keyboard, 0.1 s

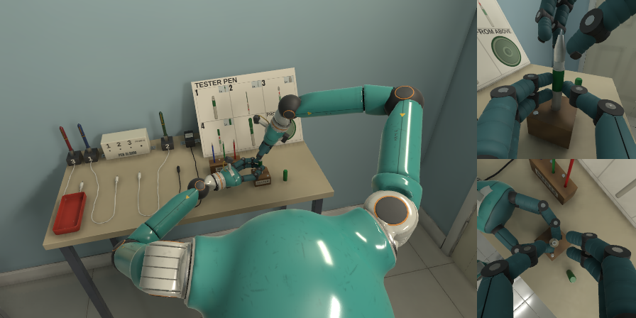R 39 731 948, -35 90 26, 46 -8 89, 25, tips 0 -22 146, 12 20 147, -12 20 147. L 25 791 947, 87 5 50, 50 0 -87, 8, tips 0 14 146, 12 -11 146, -12 -11 146. Base. Camera 863, -4 62 78, 100 6 0

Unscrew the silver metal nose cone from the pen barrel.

R> k2 q2 l3 L> x8
